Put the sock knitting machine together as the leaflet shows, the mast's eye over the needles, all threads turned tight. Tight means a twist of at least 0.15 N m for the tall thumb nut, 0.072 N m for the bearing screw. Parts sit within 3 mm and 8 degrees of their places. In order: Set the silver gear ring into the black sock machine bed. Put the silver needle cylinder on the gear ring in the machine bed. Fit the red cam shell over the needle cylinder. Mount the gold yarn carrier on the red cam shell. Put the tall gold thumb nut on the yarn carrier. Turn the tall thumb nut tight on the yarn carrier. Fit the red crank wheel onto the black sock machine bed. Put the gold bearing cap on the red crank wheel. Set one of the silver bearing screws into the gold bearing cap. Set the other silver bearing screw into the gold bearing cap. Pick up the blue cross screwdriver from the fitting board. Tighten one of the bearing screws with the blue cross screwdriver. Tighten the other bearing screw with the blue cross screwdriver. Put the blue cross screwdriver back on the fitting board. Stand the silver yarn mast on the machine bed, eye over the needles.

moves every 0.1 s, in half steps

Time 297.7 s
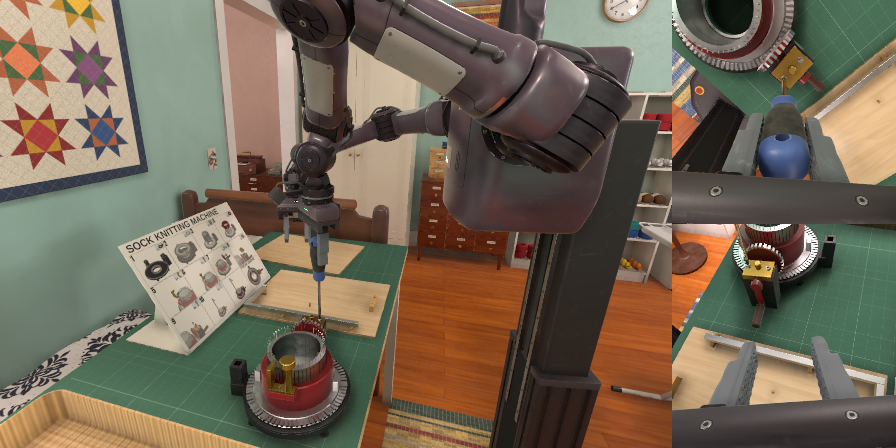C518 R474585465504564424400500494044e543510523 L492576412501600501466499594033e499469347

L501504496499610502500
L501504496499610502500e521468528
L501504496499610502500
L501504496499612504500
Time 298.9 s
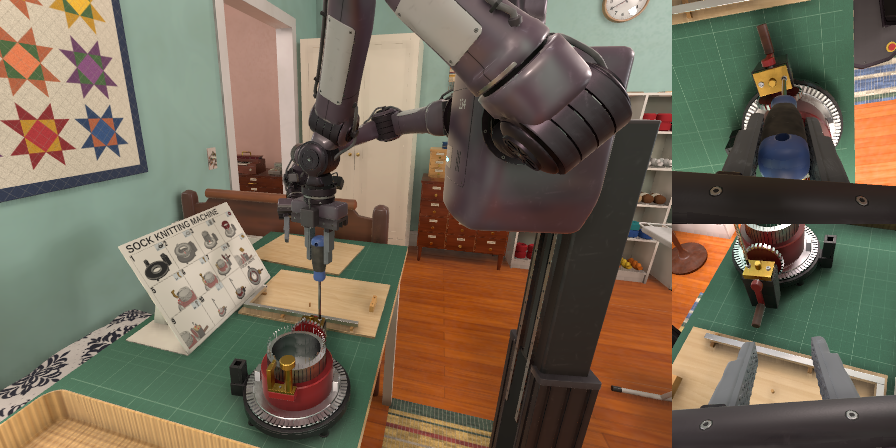C518 R474585465504564424400500494044e543510523 L492576412499600500580500441033e511454359

L501496496499612502500e503496497
L501490496499596502500e507492494
L501492496501514503500
L503498499502428501500
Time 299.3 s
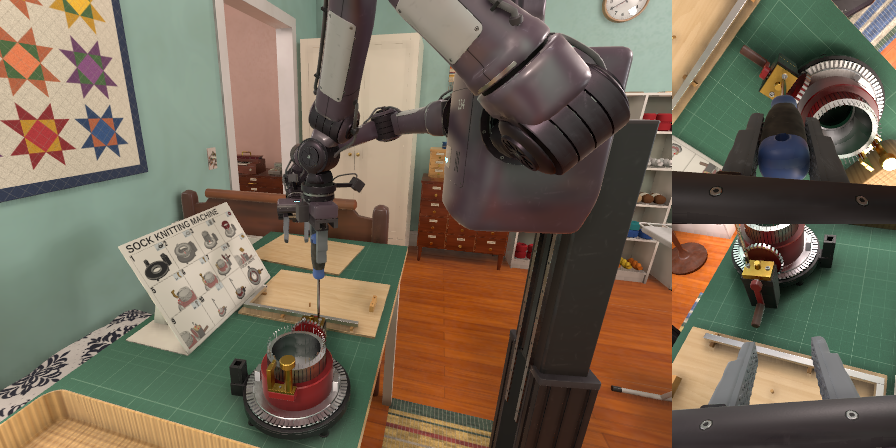C518 R474586465504564424400500494044e543510523 L492575412498600500539501408033e510454357

L503500499501390498500
L501500498500384500500
L501502498500386500500
L501502498502384501500e481526484
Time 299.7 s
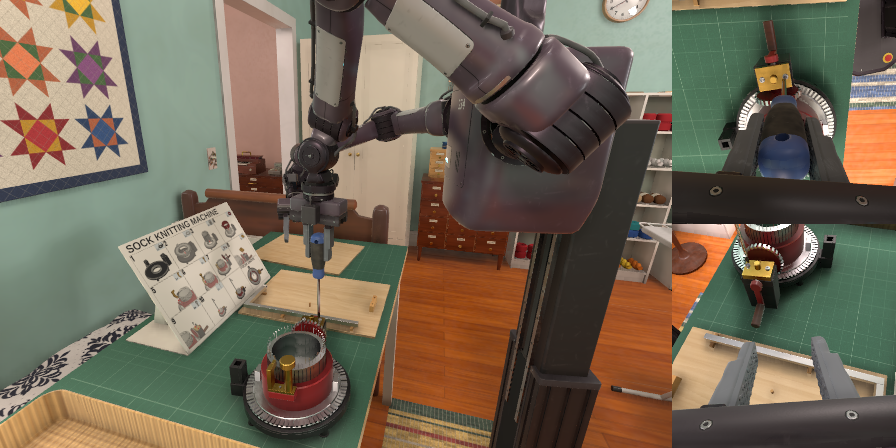C518 R474586465504564424400500494044e543510523 L492575412499600499595501469033e505460353

L501500496502384501500
L503500497500384500500
L503502497500384500500
L503502497500386500500e484526485
